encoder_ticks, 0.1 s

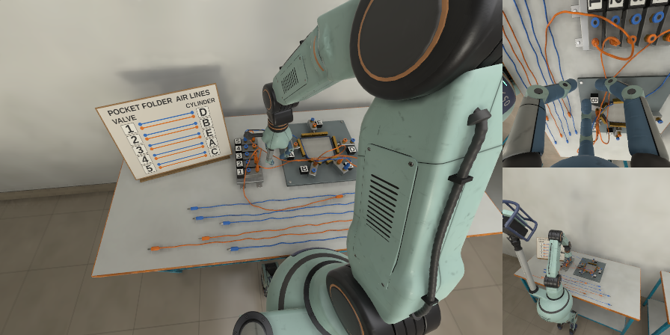R joints -13 23 116 -3 41 48, 407 87 973, -7 -4 -100, 84 -55 -4, 33, tips 0 -24 147, 21 12 147, -21 12 147. Torso joints 315. Base. Head -5 60. Camera 35 204 1551, 50 -4 -87, -9 -100 0
1903,2311,3365,2009,2513,2600,33,0,-24,147,21,12,147,-21,12,147,315,0,0,2048,1991,2730

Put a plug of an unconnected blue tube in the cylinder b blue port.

1957,2319,3365,1956,2567,2424,32,0,-24,147,21,12,147,-22,12,147,315,0,0,2048,1991,2729
